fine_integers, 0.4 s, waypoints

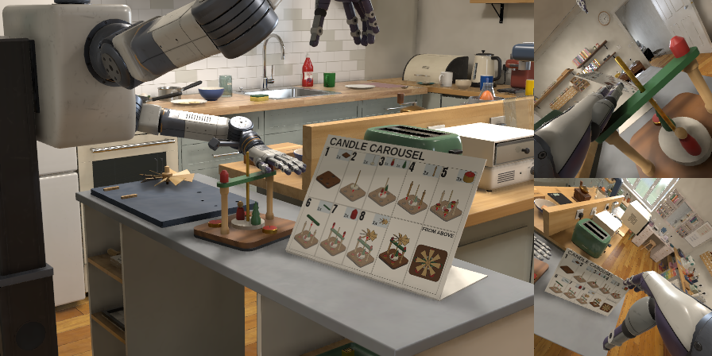R 406 -395 506, 0 0 -100, 100 0 0, 96, tips 15 -12 123, 21 106 124, 4 106 125, -13 107 122, -28 104 102. L 564 2 106, 0 -46 -89, 3 89 -46, 29, tips 56 -104 74, 27 -143 97, 4 -153 102, -18 -145 97, -40 -123 85. Base. Camera -543 -1424 563, 59 78 -23, 80 -60 0
40614,-39510,50613,22203,22205,32,9600,1494,-1202,12307,2112,10563,12425,394,10632,12533,-1255,10667,12163,-2815,10435,10223,56365,235,10593,498,30450,-7478,2925,5584,-10372,7436,2672,-14300,9687,401,-15292,10243,-1779,-14501,9732,-4012,-12318,8498,0,0,0

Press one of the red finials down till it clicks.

40900,-39480,50584,22216,22211,4,9600,1492,-1200,12307,2112,10562,12425,393,10631,12533,-1256,10666,12164,-2816,10434,10224,56331,244,11295,481,30471,-7577,2906,5568,-10385,7443,2678,-14329,9650,394,-15304,10229,-1776,-14446,9770,-4038,-12274,8524,1,7,-1
